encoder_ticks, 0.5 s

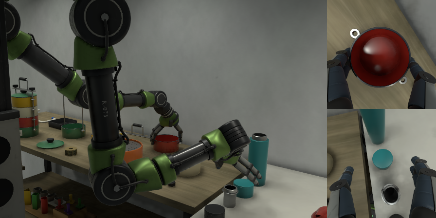R joints 33 -2 111 53 -91 59, 541 -369 893, 66 -9 -74, -14 -99 0, 126, tips 0 -75 146, 12 74 147, -12 74 147. L joints -12 44 43 8 -44 140, 800 99 848, 23 26 -94, 75 -67 0, 119, tips 0 67 146, 12 -70 146, -12 -69 146. Torso joints 616. Base. Camera -449 -790 1322, 79 58 -21, 59 -81 2
2427,2024,3317,2655,1017,2715,126,0,-75,146,12,74,147,-12,74,147,1911,2549,2539,2133,1551,3637,119,0,67,146,12,-70,146,-12,-69,146,616,0,0,2048

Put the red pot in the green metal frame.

2427,2024,3317,2655,1017,2715,126,0,-75,146,12,74,147,-12,74,147,1912,2538,2613,2126,1489,3647,104,0,51,149,12,-53,150,-12,-53,150,616,0,0,2048
